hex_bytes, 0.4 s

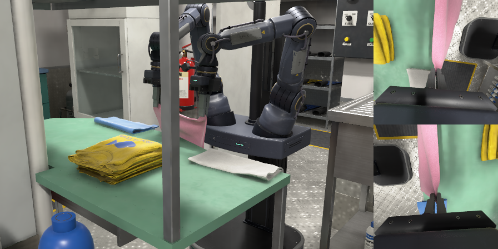R -109 286 1382, -8 99 -9, -65 -12 -75, 4. L 54 287 1238, -8 99 -9, 65 13 75, 3. Base. Camera 1267, 0 26 97, 100 0 0

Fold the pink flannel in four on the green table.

7F0AC08B2766801802FFF80A54A8AE89F800801FE2800800800
